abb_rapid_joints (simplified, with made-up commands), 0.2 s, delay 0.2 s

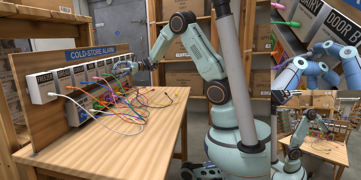R joints 31 13 111 104 82 -46, 553 -45 217, 71 70 -5, 70 -71 1, 20, tips 0 28 102, 12 -3 140, -13 -3 141. Torso joints 81. Base. Camera 43 893 371, 37 -89 -26, -93 -36 -8
MoveAbsJ [31.0,13.0,111.1,103.6,82.2,-45.7], v10, fine, tool0;
g_MoveTo 19.8;
Set_thumb [0.0,28.2,102.1];
Set_index [11.8,-3.0,140.5];
Set_middle [-13.0,-2.9,140.9];
Set_torso [81.0];
Set_base [0.0,0.0,0.0];

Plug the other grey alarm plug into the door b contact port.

MoveAbsJ [30.5,13.8,110.3,103.9,81.8,-45.7], v20, fine, tool0;
g_MoveTo 20.0;
Set_thumb [0.0,28.3,101.4];
Set_index [-12.3,-3.6,126.2];
Set_middle [12.3,-3.5,126.3];
Set_base [0.1,0.0,0.0];
